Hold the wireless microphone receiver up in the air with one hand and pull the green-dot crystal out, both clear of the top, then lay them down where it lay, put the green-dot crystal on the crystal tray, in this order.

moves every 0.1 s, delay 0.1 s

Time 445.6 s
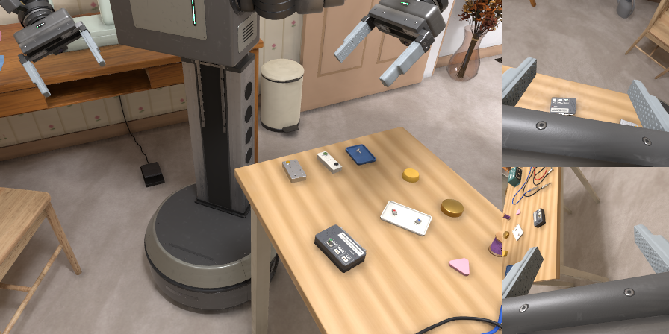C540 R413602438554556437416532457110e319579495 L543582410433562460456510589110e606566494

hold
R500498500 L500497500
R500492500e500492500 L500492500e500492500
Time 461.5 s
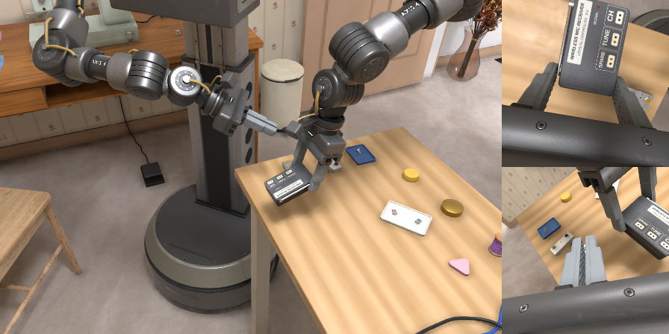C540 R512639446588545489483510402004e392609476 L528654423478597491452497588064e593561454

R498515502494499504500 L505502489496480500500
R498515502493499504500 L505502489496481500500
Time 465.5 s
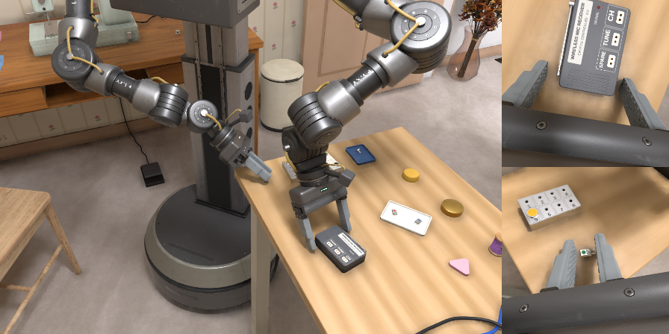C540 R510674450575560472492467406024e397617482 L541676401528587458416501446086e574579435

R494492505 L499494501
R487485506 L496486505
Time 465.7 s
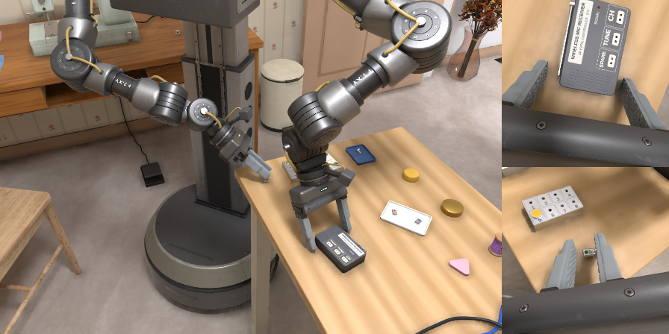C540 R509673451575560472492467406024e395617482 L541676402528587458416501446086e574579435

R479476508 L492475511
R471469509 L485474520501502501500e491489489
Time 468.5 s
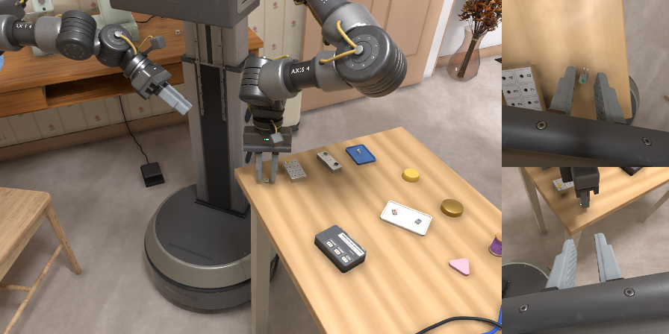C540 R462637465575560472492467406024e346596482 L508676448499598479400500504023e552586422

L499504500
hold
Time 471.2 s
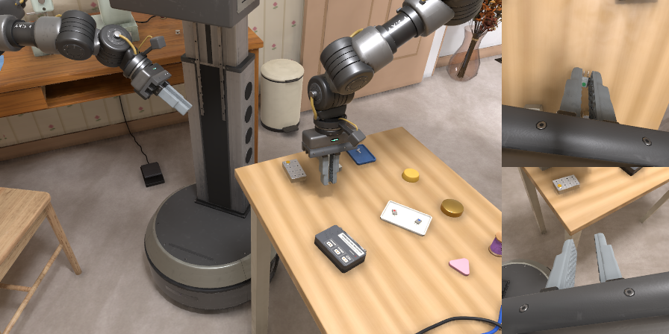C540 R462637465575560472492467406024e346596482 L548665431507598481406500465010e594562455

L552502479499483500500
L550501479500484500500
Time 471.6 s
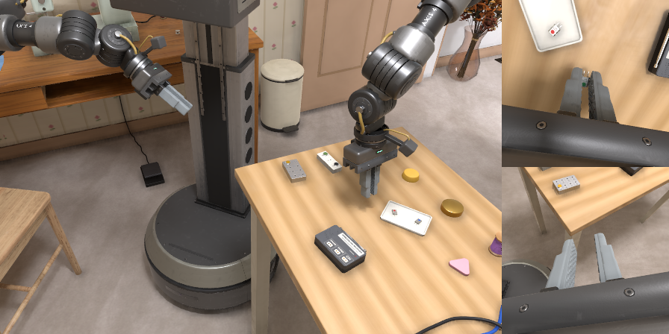C540 R462637465575560472492467406024e346596482 L569665422511598484418500443010e599559464

L547502480500484499500
L537501485500488499500
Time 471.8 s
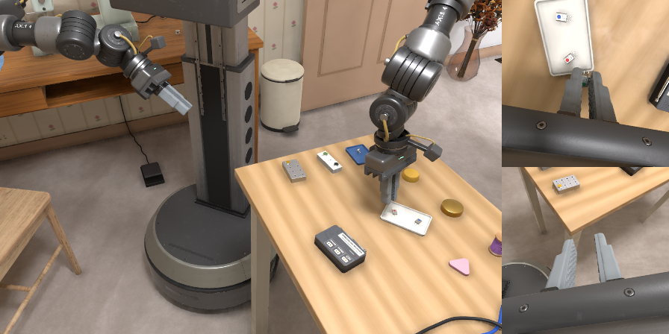C540 R462637465575560472492467406024e346596482 L579666418513598485424500434010e600558465

L524500490499492499500
L511500496
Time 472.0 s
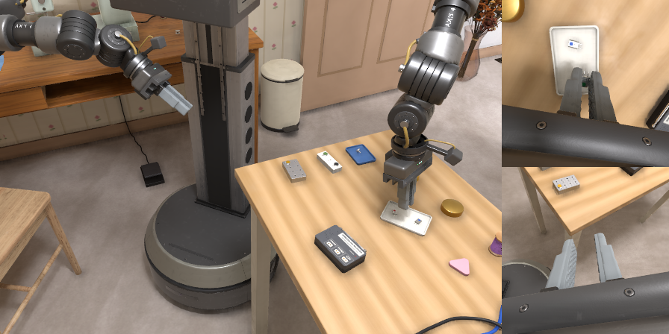C540 R462637465575560472492467406024e346596482 L585666416515598486429500430010e600558466

L502500499500499500500
hold
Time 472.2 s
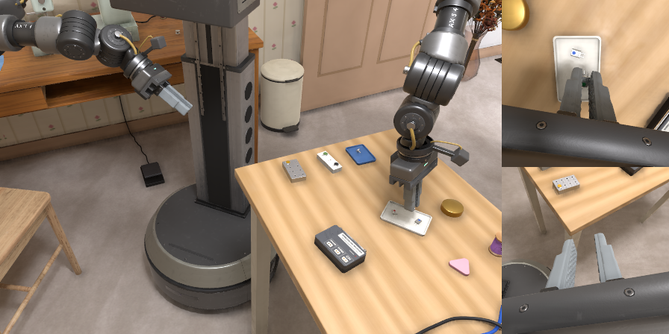C540 R462637465575560472492467406024e346596482 L586666415515598486429500429010e600558466

hold
hold
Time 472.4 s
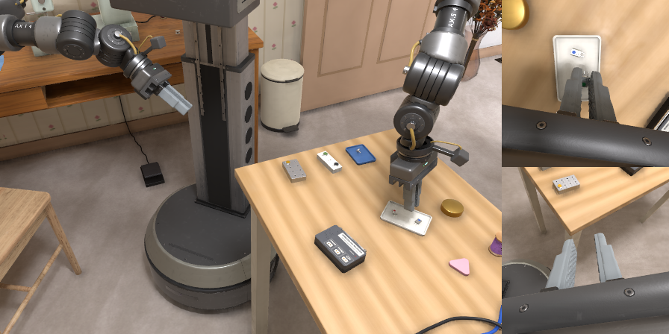C540 R462637465575560472492467406024e346596482 L586666415515598486429500429010e600558466

L501505502500499500500
L501511504500498500500
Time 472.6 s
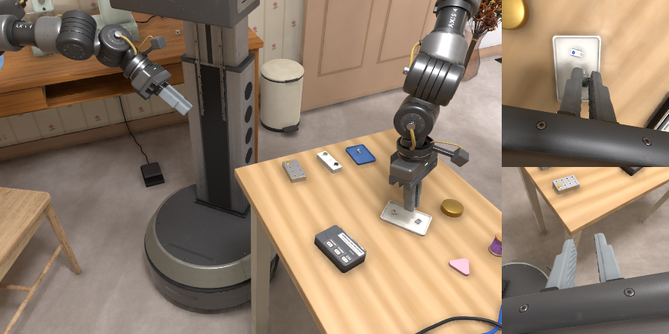C540 R462637465575560472492467406024e346596482 L586667416515598486430500429010e600558465

L501517505500498499500
L501520505500498499500
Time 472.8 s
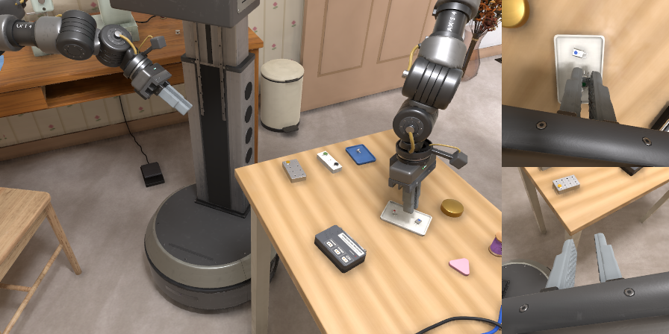C540 R462637465575560472492467406024e346596482 L586670416515598486431501428010e599559464

L501518503
L501513502
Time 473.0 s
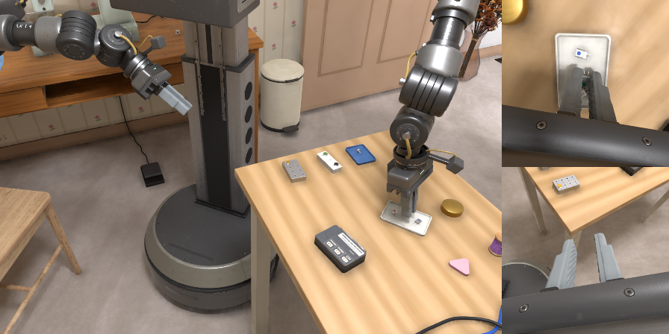C540 R462637465575560472492467406024e346596482 L586675417516598486432501427010e598560462

L500508501
L499504501
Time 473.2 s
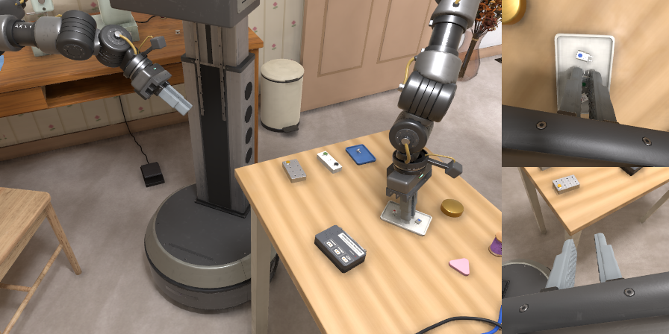C540 R462637465575560472492467406024e346596482 L587676417516598487432501427010e597561461

L500502500
hold
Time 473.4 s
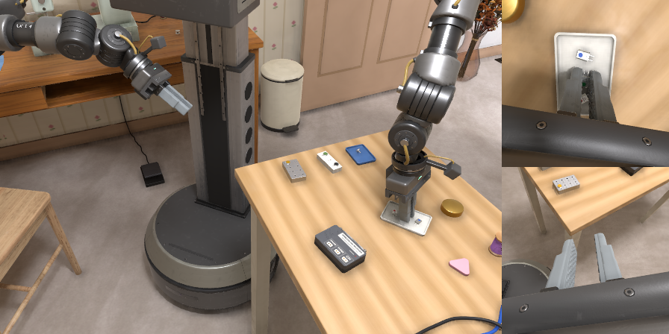C540 R462637465575560472492467406024e346596482 L586677417516598486432501427010e597561461

hold
L500500500499500500513
hold
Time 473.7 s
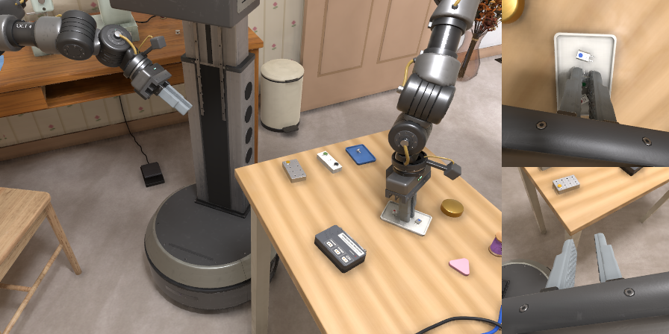C540 R462637465575560472492467406024e346596482 L586677417516598486432501427010e597561461

L500500500500500500500
hold
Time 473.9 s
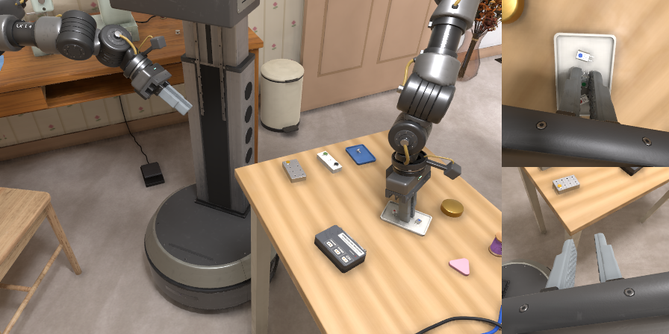C540 R462637465575560472492467406024e346596482 L587677417516598486432500427023e597561461

hold
hold
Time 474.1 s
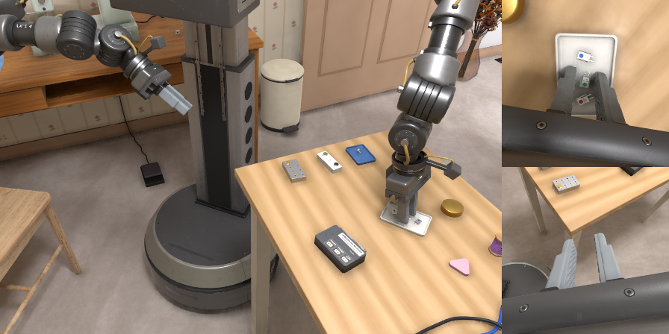C540 R462637465575560472492467406024e346596482 L586677417516598486432501427023e597561461

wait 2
L500499500
L499497501
L499493501
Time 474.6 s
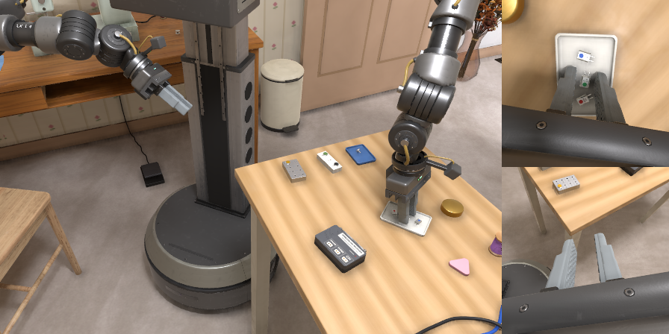C540 R462637465575560472492467406024e346596482 L586677417516598486432501427023e597561461

L497484502
L496474504
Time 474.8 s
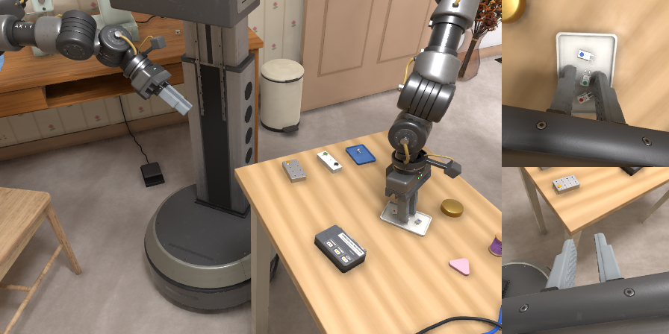C540 R462637465575560473492467406024e346596482 L586674418516598486432500427023e598560463

Re500500500 L494464506e510492522
L493459506
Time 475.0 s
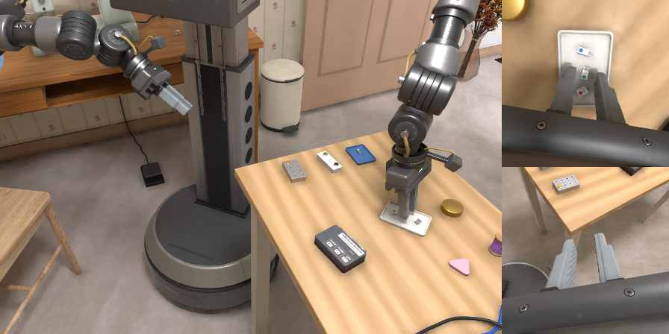C540 R462637465575560473492467406024e346596482 L585669418516598486432501427023e600558467

L492456506
L494458507
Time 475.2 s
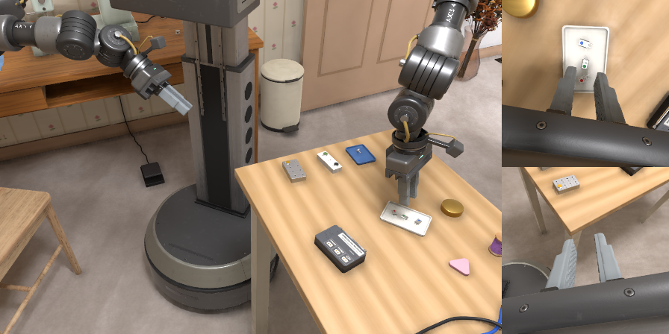C540 R462637465575560473492467406024e346596482 L583658420516598485432500427023e602556472

L495468505
L496479503
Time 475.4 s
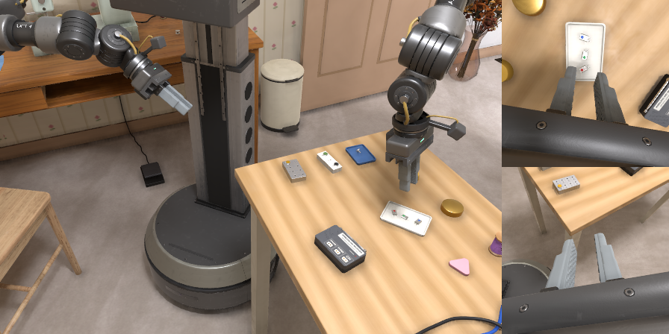C540 R462637465575560473492467406024e346596482 L582651421516598485432500427023e603555475

L498489501
hold
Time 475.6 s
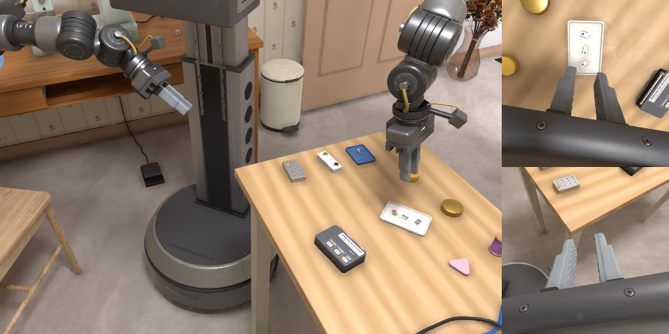C540 R462637465575560472492467406024e346596482 L582648422516598486432500427023e603555476

hold
hold
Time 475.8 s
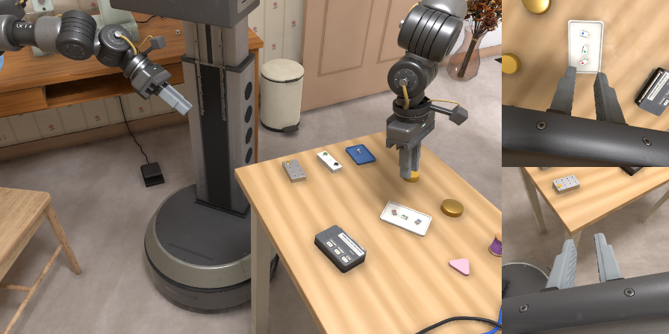C540 R462637465575560472492467406024e346596482 L582647421516598486432500427023e603555476

hold
hold
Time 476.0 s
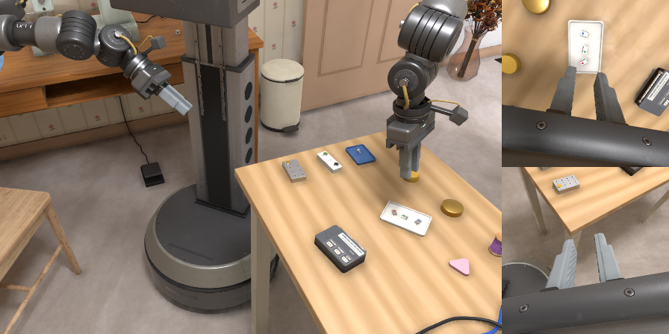C540 R462637465575560472492467406024e346596482 L582648421516598486432500427023e603555476

hold
hold
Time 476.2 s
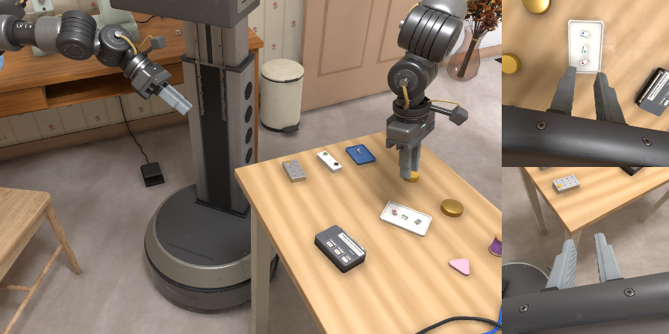C540 R462637465575560472492467406024e346596482 L582648421516598486432501427023e603555476

hold
hold
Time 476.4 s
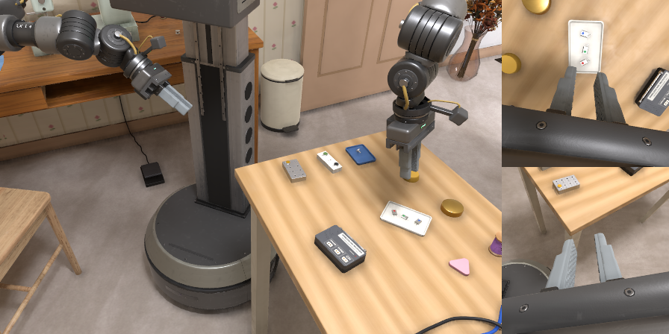C540 R462637465575560472492467406024e346596482 L582648421516598486432501427023e603555476

hold
hold
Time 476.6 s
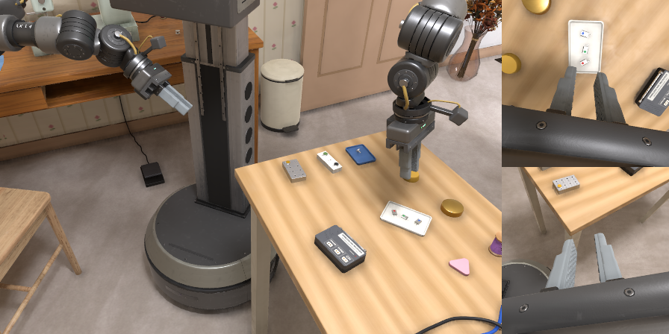C540 R462637465575560472492467406024e346596482 L582648421516598486432501427023e603555476

done
